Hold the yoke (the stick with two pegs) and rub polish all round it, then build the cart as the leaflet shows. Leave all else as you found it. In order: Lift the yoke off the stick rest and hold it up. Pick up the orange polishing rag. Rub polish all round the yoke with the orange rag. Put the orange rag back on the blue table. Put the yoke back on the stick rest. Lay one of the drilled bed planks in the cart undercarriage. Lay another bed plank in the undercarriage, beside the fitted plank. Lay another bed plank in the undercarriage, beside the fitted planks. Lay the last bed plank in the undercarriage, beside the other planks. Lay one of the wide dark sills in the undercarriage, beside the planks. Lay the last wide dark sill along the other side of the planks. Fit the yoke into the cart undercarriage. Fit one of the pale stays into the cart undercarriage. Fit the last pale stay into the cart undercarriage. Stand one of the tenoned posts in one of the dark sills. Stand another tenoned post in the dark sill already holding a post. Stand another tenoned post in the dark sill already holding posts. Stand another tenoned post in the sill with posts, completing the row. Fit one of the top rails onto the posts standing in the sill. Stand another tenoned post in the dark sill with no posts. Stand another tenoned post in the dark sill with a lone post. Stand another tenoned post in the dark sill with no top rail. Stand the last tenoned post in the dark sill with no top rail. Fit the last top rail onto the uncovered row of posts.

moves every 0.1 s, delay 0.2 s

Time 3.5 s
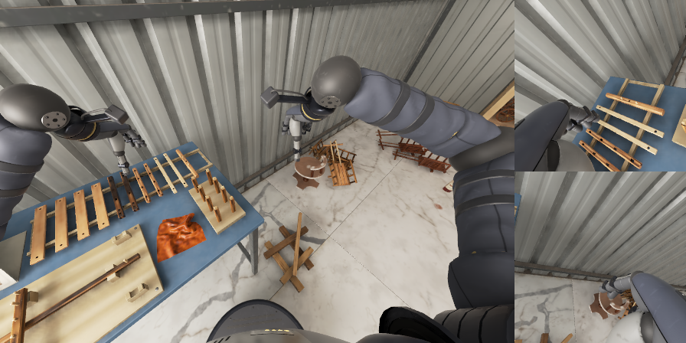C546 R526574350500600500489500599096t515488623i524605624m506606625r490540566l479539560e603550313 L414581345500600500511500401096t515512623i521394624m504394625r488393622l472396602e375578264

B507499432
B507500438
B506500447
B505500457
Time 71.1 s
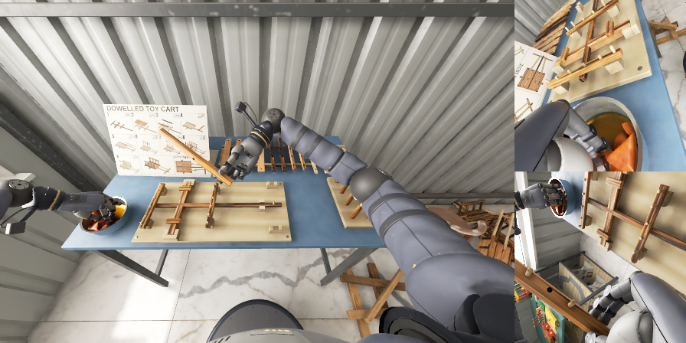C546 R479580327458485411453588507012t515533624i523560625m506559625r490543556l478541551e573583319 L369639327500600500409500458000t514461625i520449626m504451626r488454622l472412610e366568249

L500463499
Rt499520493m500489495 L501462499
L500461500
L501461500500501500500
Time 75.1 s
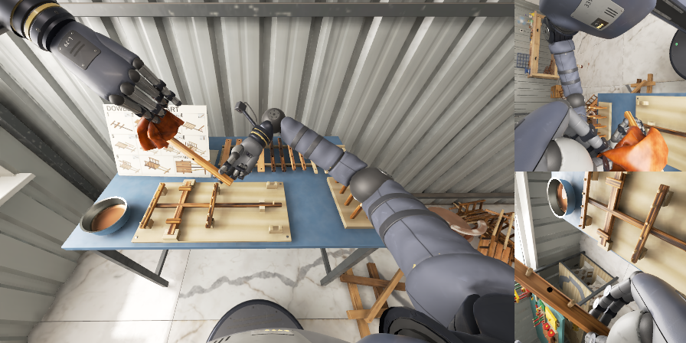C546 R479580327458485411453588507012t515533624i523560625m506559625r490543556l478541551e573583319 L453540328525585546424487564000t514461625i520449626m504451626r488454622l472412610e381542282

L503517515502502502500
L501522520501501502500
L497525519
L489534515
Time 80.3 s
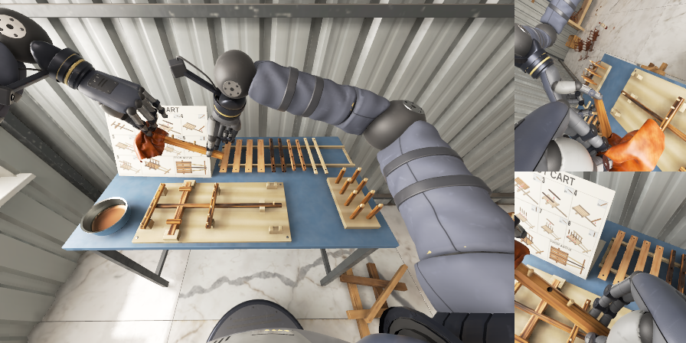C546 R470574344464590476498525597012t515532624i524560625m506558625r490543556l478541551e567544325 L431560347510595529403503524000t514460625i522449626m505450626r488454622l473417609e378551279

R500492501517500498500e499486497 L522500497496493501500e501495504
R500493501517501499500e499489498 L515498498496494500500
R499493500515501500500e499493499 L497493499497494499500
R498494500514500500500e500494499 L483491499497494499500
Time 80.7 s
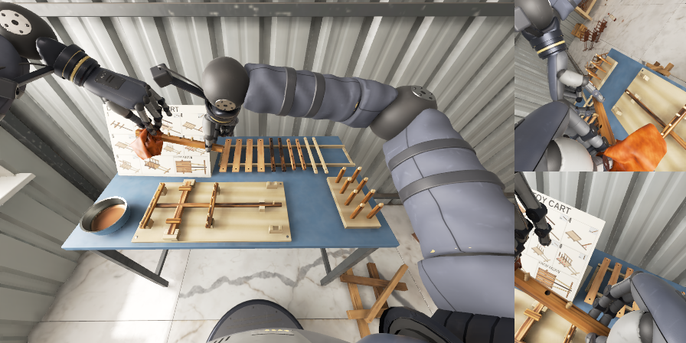C546 R470570346467594500500500600012t514532624i524560625m506558625r490543556l478541551e566537324 L437558346506597523401503514000t514460625i522449626m505450626r488454622l473417609e378548280

R499494500513500500500e499492498 L477490498497495499500
R500494500513500500500e500495499 L488491498497495500500
R501493500513500500500e499495499 L516496498497494500500
R502495499511500500500 L536497498497495500500
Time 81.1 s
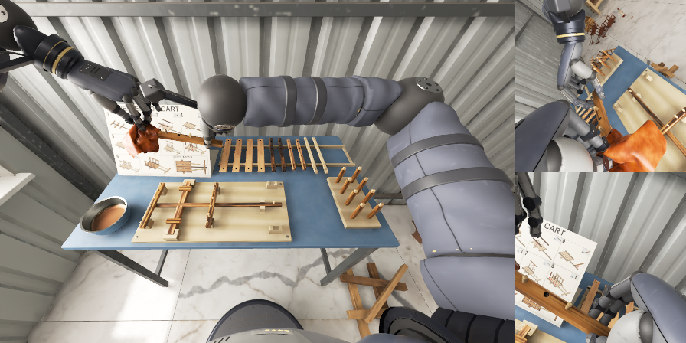C546 R470567347467592520500479598012t514532624i524559625m506559625r490543556l478541551e566534324 L430554345506598519400505505000t514460625i522449626m505450626r488454622l473417609e378546278

R502497500506500501500 L534487497
L529483497
L531495499
R499500499501500500500t503520493i498492497m500488494 L530509502
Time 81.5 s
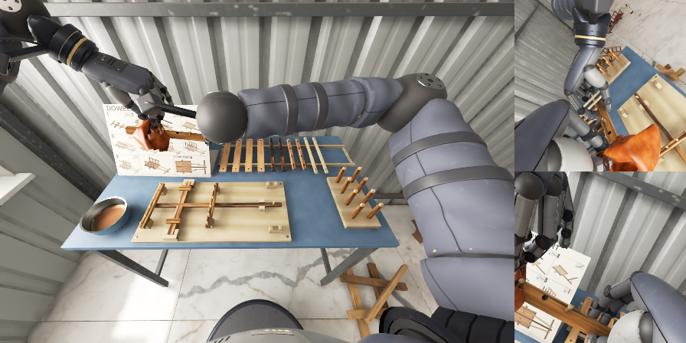C546 R470566347467590529500469595012t512532624i524559625m506559626r490543556l478541551e566533323 L444550344505598517400505501000t514460625i522449626m505450626r488454622l473417609e381544283

R500499500502500500500 L519519504499499500500e503504504
R501497500505500500500 L507518504498497499500
R501494499512500500500 L501505501497495499500
R500491498517500501500 L501493499496493499500
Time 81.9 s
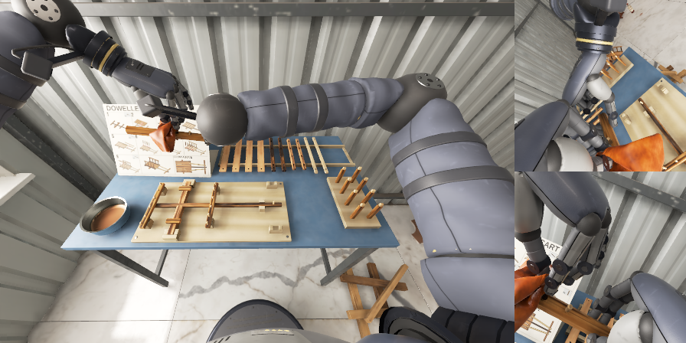C546 R470565347467589533500465594012t513532624i523559625m506559625r490543556l478541551e566533323 L453556345504599515400505498000t514460625i522449626m505450626r488454622l473417609e383545285

R501490498518500502500 L502488498496492499500
R503491498518499503500e499496499 L502487499496492498500
R503491498518499503500e499495499 L502487499496492498500
R503491499517500503500e497496499 L494486496496493498500
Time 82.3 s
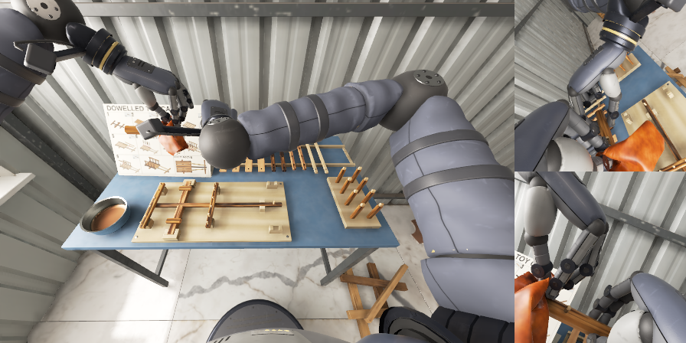C546 R470561348465576554500442582012t513532624i523559625m506559625r490543556l478541551e565532323 L453552344505599510401506487000t514460625i522449626m505450626r488454622l473417609e384543286

R502492498515500503500t503521493 L474483491496494499500
R501493498512499502500 L457480486497494499500
R501493498511499502500 L452479483497495499500
R502493498511499503500 L461481484497495499500
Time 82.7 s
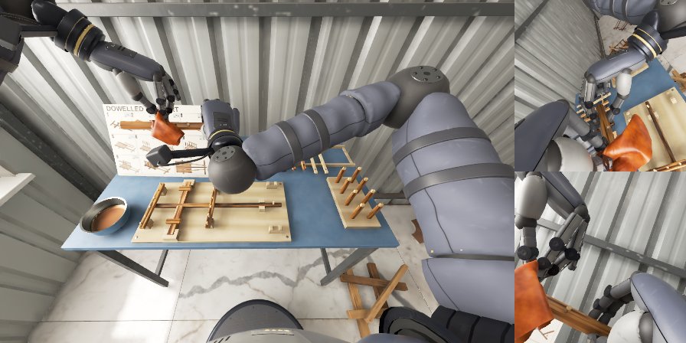C546 R471557348461559571502424565012t513532624i523559625m506559625r490543556l478541551e564531323 L441544340506600505403507476000t514460625i522449626m505450626r488454622l473417609e380541281

R503493498513500504500 L486485489496494498500
R505492499514500504500t504521493e497498500 L507488494496493498500
R505491498515499504500e497496499 L515489497496493498500
R504490497515498505500e500498500 L515489496496493498500
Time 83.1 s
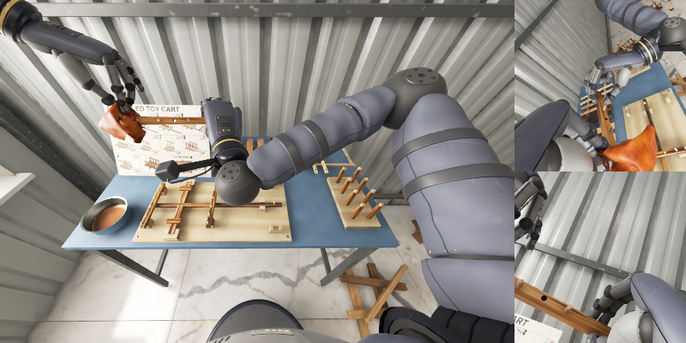C546 R473553347459544579506414551012t513532624i523559625m506559625r490543556l478541551e564531323 L435538336509600500406509468000t514460625i522449626m505450626r488454622l473417609e377539276

R503490497514498505500e499500500 L514489495496493498500
R503491498512499504500e498500500 L511491496497494498500
R502496499507500503500 L506495498498497499500
hold
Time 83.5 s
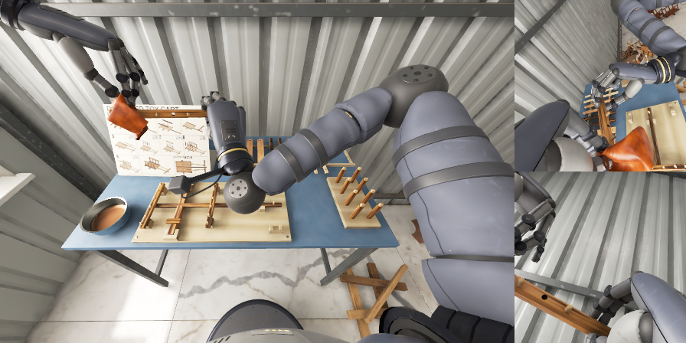C546 R474548346454524586510406532012t514532624i523559625m506559625r490543556l478541551e563530323 L441534334512599496410509458000t514460625i522449626m505450627r488454622l473417609e378537277

hold
hold
Rt505521493
hold
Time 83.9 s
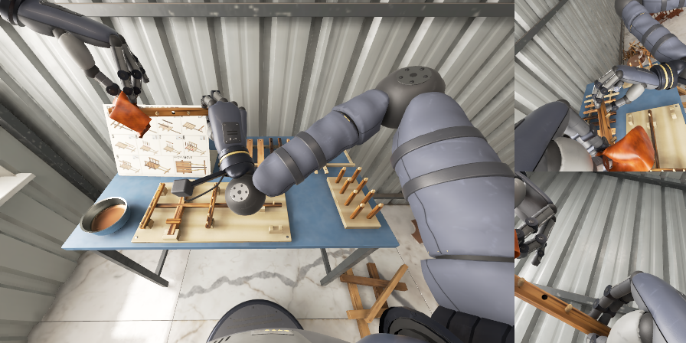C546 R474548346454522586512405530012t514532624i523559625m506559625r490543556l478541551e563531323 L442533334512599495410509457000t514460625i522449626m505450627r488454622l473417609e378536277

L500500499
hold
hold
hold
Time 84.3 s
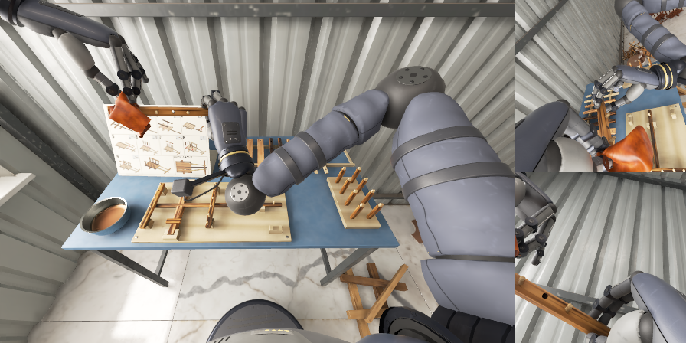C546 R474548346454522586512405530012t514532624i523559625m507559625r490543556l478541551e563531323 L441533333512599495410509457000t514460625i522449626m505450627r488454622l473417609e378536277

L500500500
hold
hold
hold
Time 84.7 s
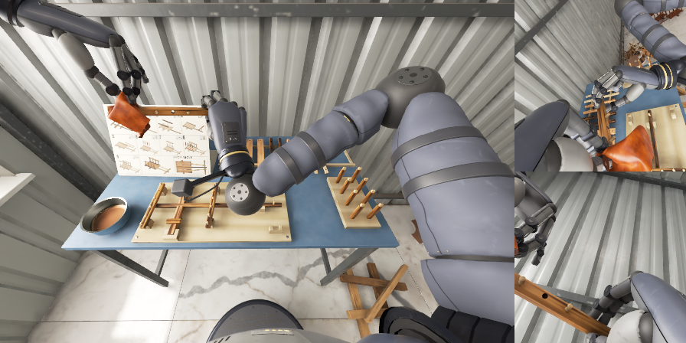C546 R474548346454522586512405530012t514532624i523559625m507559625r490543556l478541551e563531323 L441533333512599495410509457000t514460625i522449626m505450627r488454622l473417609e378536277

hold
hold
R501498499502500501500 L513507508500502497500
R502496499504500501500 L527513516500503494500e508505513
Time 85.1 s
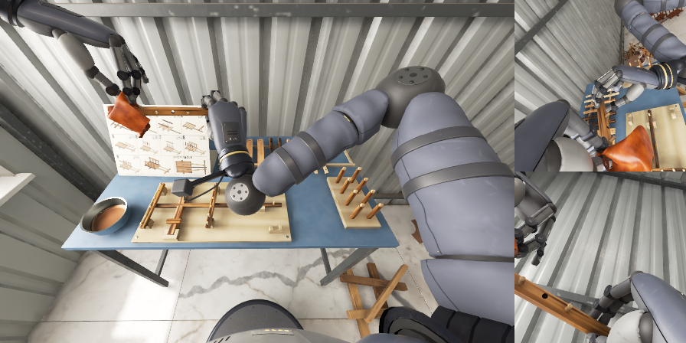C546 R474548346454521586512405530012t514532624i523559625m507559625r490543556l478541551e563531323 L442534334513599495410510457000t514460625i522449626m505450627r488454622l473417609e378536277

R502497500504499502500 L536511518499502495500
R502497500504499502500 L533505513499499498500
R502496499504500502500 L503498499499498499500
R501496498504500502500e503506502 L469491484499498499500
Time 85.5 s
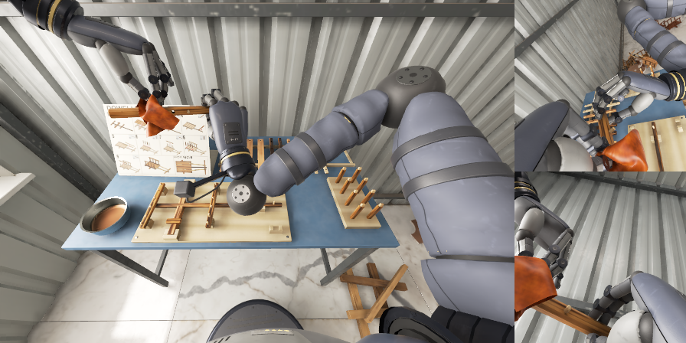C546 R474547346453516587513404525012t514532624i523558624m507559625r490543556l478541551e563531323 L455537340518598494410514459000t514460625i522449626m505450627r488454622l473417609e383537283

R499497497504499502500t506522493i499493498m499487494e504510502 L451488476
R499497498503500502500e503508502 L456489478499499499500
R501497500504500502500e502508502 L494495495498498499500
R504497500504499502500e505510502 L534500512
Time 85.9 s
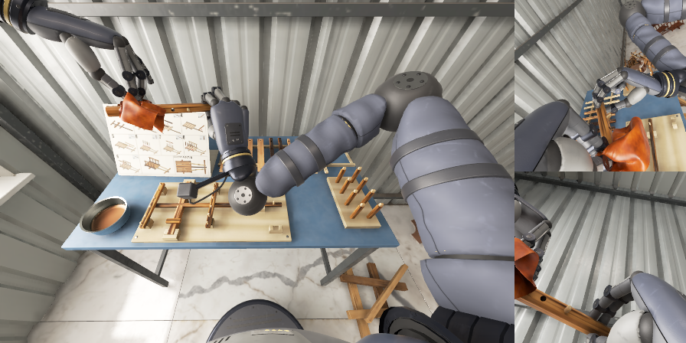C546 R475545346452510587515403519012t514532625i524558625m507559625r490543556l478541551e564533324 L439533332520598493411515457000t514460625i522449626m505450627r488454622l473417609e377538275

R505497501504499502500e506510502 L553503521498499500500
R505496500505499503500e502510501 L549502519498497500500
R503492497509499505500e504513502 L520493503498495499500
R502488495513498507500e505516502 L490483486497494497500
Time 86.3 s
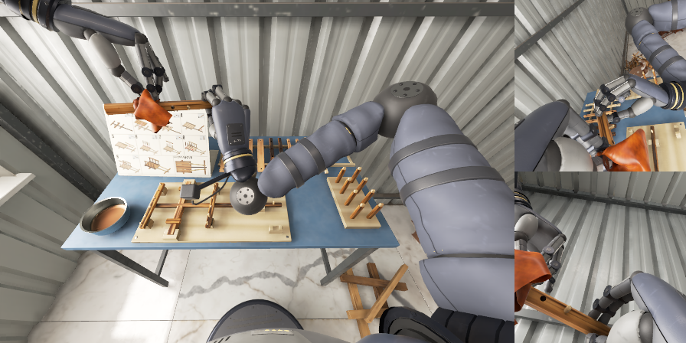C546 R476543345451500587519403511012t514532625i524558625m507559625r490543556l478541551e565538324 L457533338520597490413513453000t514460625i522449626m505450627r488453622l473417609e383536283

R503486495515498508500e507517502 L473477474496493496500
R505486495515498508500e505517501 L470475470495492497500
R507486496515498508500e507516501 L476476471495492497500
R508486496515498509500t506522492m498487493e506517501 L486478475495493497500
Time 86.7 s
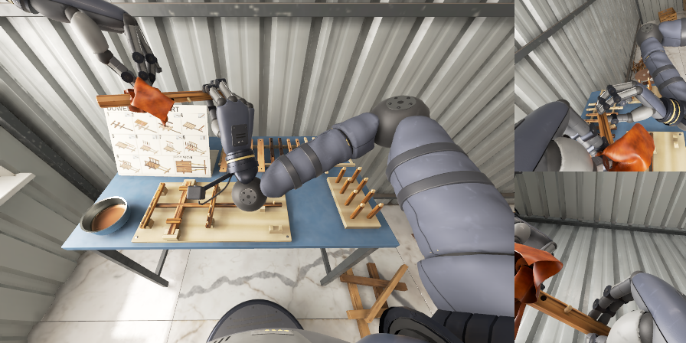C546 R478536343450479584528404493012t515532625i524558625m507559626r490543556l478541551e568544325 L448525330526596487418514444000t514460625i522449626m505450627r488454622l473417609e379533277

R508486496514497510500e503519500 L508481489495493497500
R506487496513497509500e503516500 L526485502495493497500e510487509
R504492498508499505500e502510501 L523491506
R503497500
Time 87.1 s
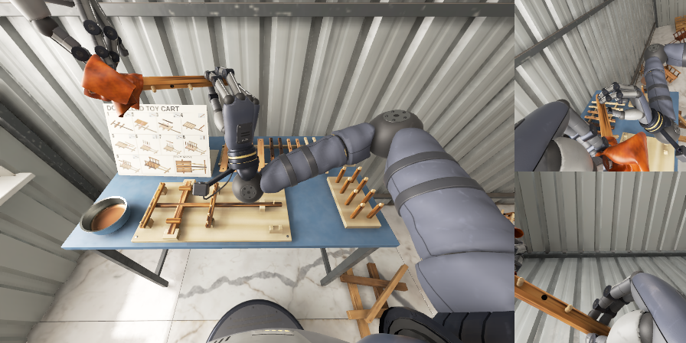C546 R481529341451456575541412475012t514532625i524558625m505559625r490543556l478541551e570551325 L450516324532593483426514434000t514460625i522449626m505450627r488454622l473417609e379529274

hold
hold
hold
hold
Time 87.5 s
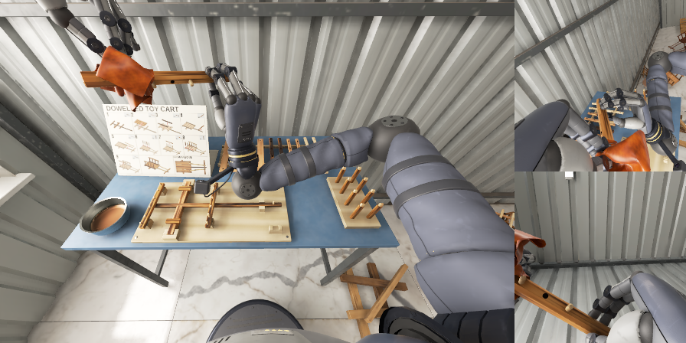C546 R481529341452453574542413472012t515532625i524558625m505559625r490543556l478541551e571553325 L452515324532593483426513434000t514460625i522449626m505450627r488454622l473417609e379528275

L502501501
R501499500 L502501501
hold
R500499500
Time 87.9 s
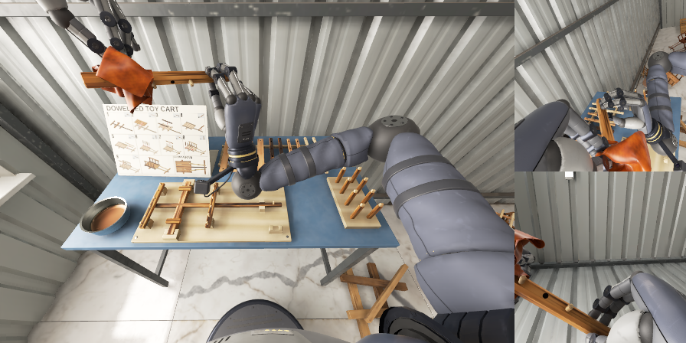C546 R481529341452453574542413473012t515532625i524558625m505559625r490543556l478541551e570553325 L452516325532593483426513434000t514460625i522449626m505450627r488454622l473417609e379528275

hold
hold
hold
hold
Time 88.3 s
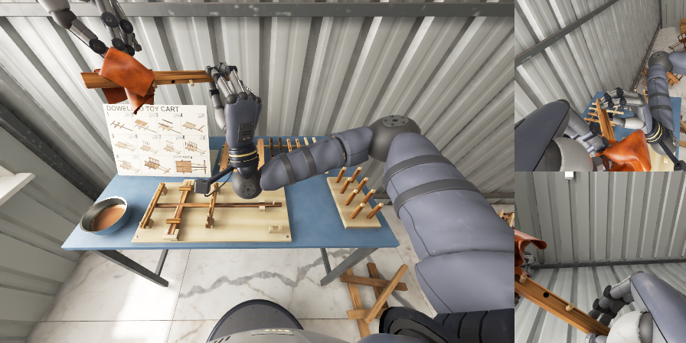C546 R481529341452453574542413473012t515532625i524558625m505559625r490543556l478541551e570553325 L453516325532593483426513434000t514460625i522449626m505450627r488454622l473417609e379528275

hold
hold
hold
R501498500501499501500 L514502505500497499500
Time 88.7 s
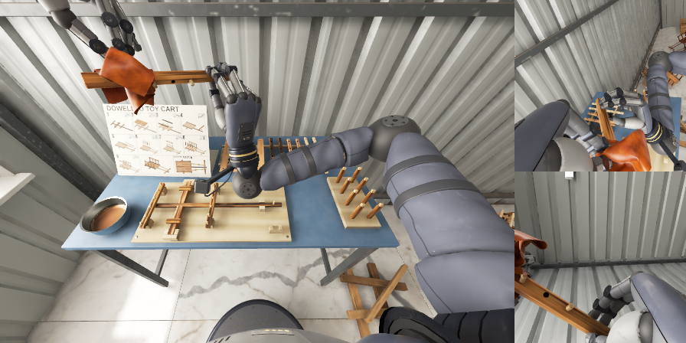C546 R481529341452453574542413473012t515532625i524558625m505559625r490543556l478541551e570552325 L453516325532593483426513434000t514460625i522449626m505450627r488454622l473417609e379529275

R501497499502499502500e501507500 L527505512500495499500e504499505
R502497499503500503500e501510500 L532506517499497499500e512495514
R503497499503500503500e501510500 L528503515499498499500e514496516
R504492498507498505500e501511499 L511495499498496498500e503497502
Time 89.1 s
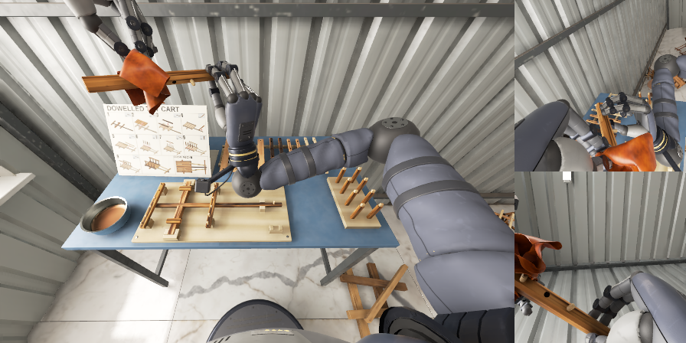C546 R482528341452450572544415470012t515532625i524558625m505559625r490543556l478541551e571555325 L462517329534593484429514431000t514460625i522449626m505450627r488454622l473417609e383527279

R505486495511497508500e500515499 L493485478497493496500t504474488i498518492m500509495
R505483492512497510500e497515499 L481480463497493495500t504476490i498516493
R505484492512497510500e494512500 L478479456497493495500t503481492i499514494m500507496
R507484494512498510500e493511500 L483480458497493496500
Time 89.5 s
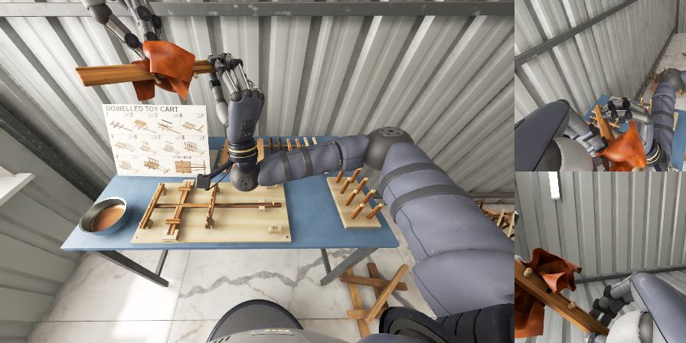C546 R484522338457433561555427460012t516532625i524559625m505558625r490543556l478541551e571561325 L460512320541590483437515424000t513460625i520448626m504450626r488454622l473417609e380526275

R508484496511498510500t502522492e495514499 L493482468497493496500t503480492
R507486497509497508500e494510499 L514487494497495496500t503478491i496514494m501508496
R505490496507498507500e494506500 L533493520497496497500t503477491i495514494
R505491498505498506500e494505500 L542496534498497498500t503475489i494515493m501509495
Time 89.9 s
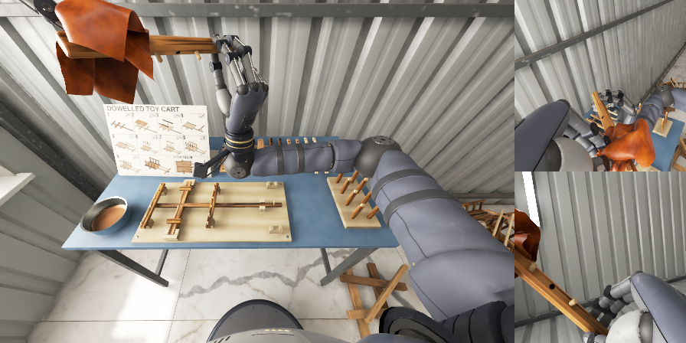C546 R487514336464420548565442452012t517532625i524559625m505558625r490543556l478541551e569566325 L462505312548586484446515417000t515460624i526451625m504450626r488454622l473417609e376525268

R505492499505498506500e495505500 L538496531498497497500t503474488
R503493497505499505500 L511494501499497497500t504472487i494517492m502509495
R501493496503500503500t500521492i498491496m501489494 L482491469500497498500t506472486i498520491
R499492494503499503500 L468489452500497498500t506475489i499518492
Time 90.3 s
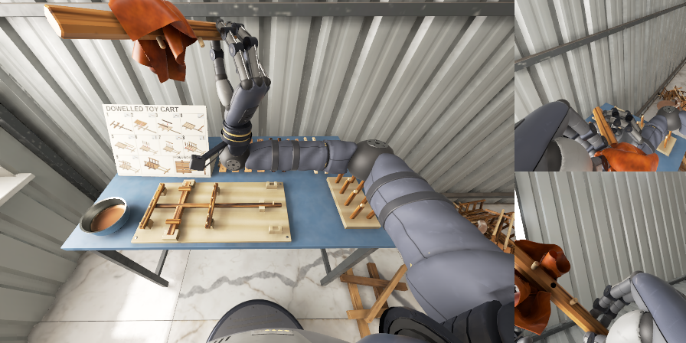C547 R489511334470414541571451449011t517532625i524560625m505558625r490543556l478541551e565567323 L471502317552584484450514415000t513459624i522449626m504449627r488453622l473417609e383519274

R499494495503499503500e497506499 L468488454
R501498500501500501500t499521492i499491497m499490495e499510498 L475483477t505472487i497519492
R502502503e502510498 L482478499m499512493
R502503503498500499500e501505499 L485475509499501501500
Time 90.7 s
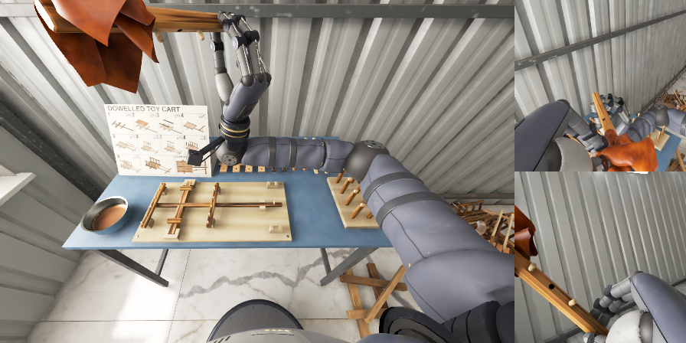C546 R490509333471412538572454448012t517532625i523559624m507558624r490543556l478541551e565569325 L460497304554583486452516414000t512459624i521449626m506448627r488453622l473417609e377522265

R500503502 L481473509500502501500t506471486i498519491
R497505501497501497500 L471470505501502502500
R496507502496502495500 L465469502501503502500
R498505501497501497500 L477480500
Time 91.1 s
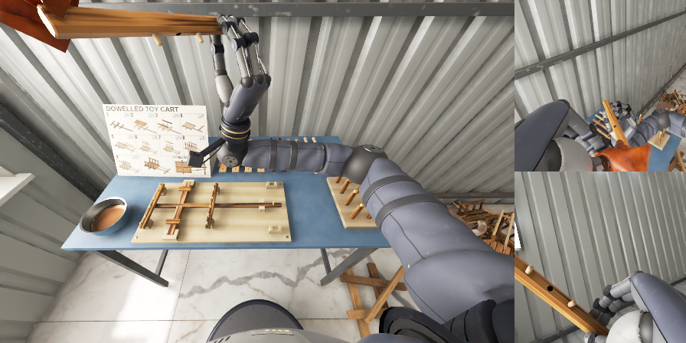C546 R489511334469415542570449449012t517532624i524559624m507558625r490543556l478541551e565570324 L448483306551584484450515415000t512459624i521449626m504448627r488453622l473417609e380516267

R500502501 L493493500501501501500
L500500501
hold
hold
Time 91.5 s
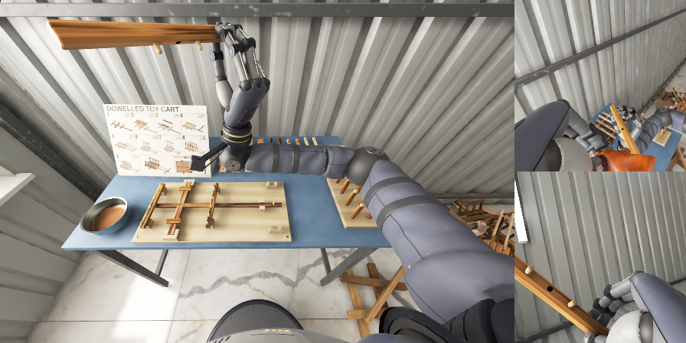C546 R488512335468416544569447450012t517532624i524559624m507558625r490543556l478541551e566571323 L444480307550585484448515416000t512459624i521449626m504448627r488453622l473417609e382513267

Rt499522492i498492498
R500500499
R499500499 L500499500
hold
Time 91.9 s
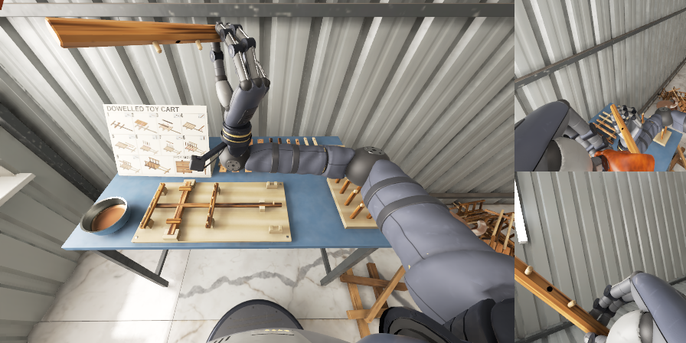C546 R488512334468416544569447450012t516532624i523559625m507559625r490543556l478541551e566571323 L444480307550585484448515416000t512459624i521449626m504448627r488453622l473417609e382514267

hold
L500500499
hold
hold
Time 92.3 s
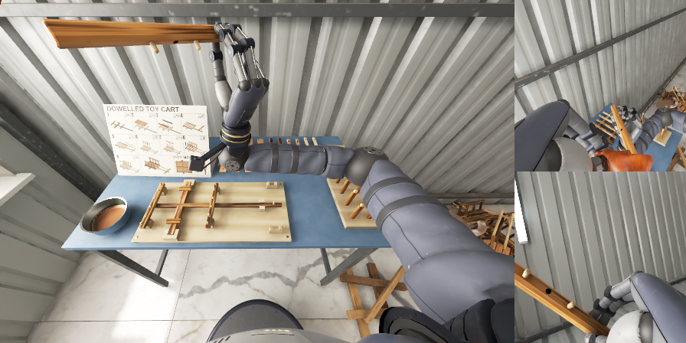C546 R488512334468416544569447450012t515532624i523559625m507559625r490543556l478541551e566571323 L444480307550585484448515416000t512459624i521449626m504448627r488453622l473417609e382513267

hold
hold
hold
hold
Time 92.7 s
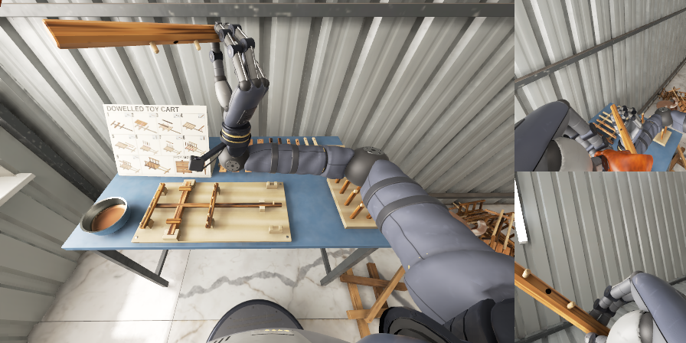C546 R488512334468416544569447450012t515532624i523559625m507559625r490543556l478541551e566571323 L444480306550585484448515416000t512459624i521449626m504448627r488453622l473417609e382513267

hold
R498508502495501496500
R495517504490503491500
R494523505487503489500
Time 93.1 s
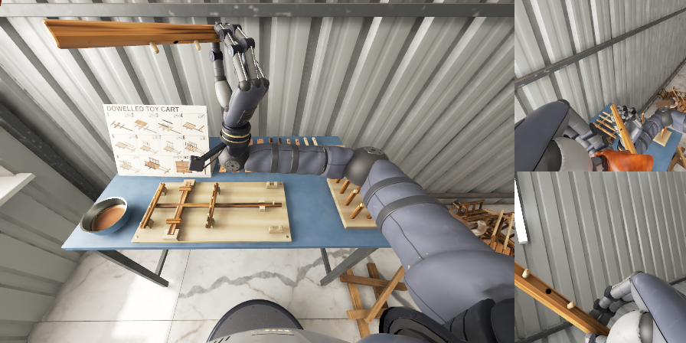C546 R488514335466418546567444451012t515532624i523559625m507559625r490543556l478541551e567572323 L444480306550585484448515416000t512459624i521449626m504448627r488453622l473417609e382513267

R493524506487503489500
R492525506486503489500e510509496
R492524506486503489500e509507496 Le500498497
R492524506485503489500e508508496
